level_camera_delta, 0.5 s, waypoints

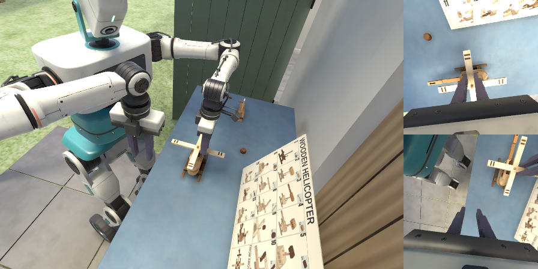R -125 524 437, 0 100 1, 98 0 -21, 34. L 76 614 560, 0 100 -1, -27 -1 -96, 19. Base. Camera 733, 7 69 72, 99 -11 0

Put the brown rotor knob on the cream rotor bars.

R500500500 L500490501500497500514
